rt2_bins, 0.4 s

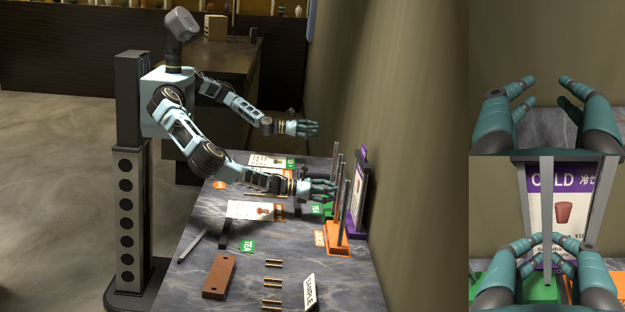R 678 -235 109, 100 -1 -1, -1 -100 0, 6, tips 18 -11 130, 19 12 130, -19 12 130, -19 -11 130. L 635 317 173, 100 1 0, 1 -100 -4, 34, tips 18 25 131, 19 -25 131, -19 -25 131, -19 25 131. Base. Camera 455 -1824 782, -8 94 -34, 99 10 5

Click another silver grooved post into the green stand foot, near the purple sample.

0 128 128 125 128 128 128 255 128 128 128 128 128 128 128 128 128 128 128 128 128 128 128 128 128 128 177 128 128 128 128 128 128 128 128 128 128 128 128 128 128 128
